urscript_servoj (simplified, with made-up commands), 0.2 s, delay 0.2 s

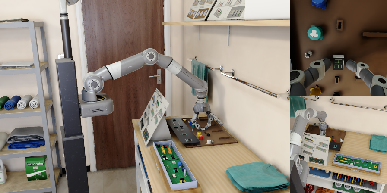R joints 4 64 -12 65 -1 57 -22, 759 -124 34, 5 -1 -100, 98 -19 5, 31, tips 0 -28 176, 30 123 159, 0 26 178, -30 125 157. Torso joints 823. Base. Camera -190 -1717 738, 31 92 -26, 94 -33 -4
servoj([0.0616, 1.1182, -0.2081, 1.1413, -0.0199, 0.9946, -0.3778])
rq_move(202)
set_thumb([0.000, -0.028, 0.176])
set_index([0.030, 0.123, 0.159])
set_middle([0.000, 0.026, 0.178])
set_ring([-0.030, 0.125, 0.157])
set_torso([0.823])
set_base([0.000, 0.000, 0.0000])

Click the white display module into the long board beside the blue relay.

servoj([0.0606, 1.1202, -0.2072, 1.1427, -0.0182, 0.9891, -0.3760])
rq_move(215)
set_thumb([0.000, -0.024, 0.176])
set_index([0.030, 0.125, 0.156])
set_middle([0.000, 0.022, 0.178])
set_base([0.000, 0.000, -0.0005])
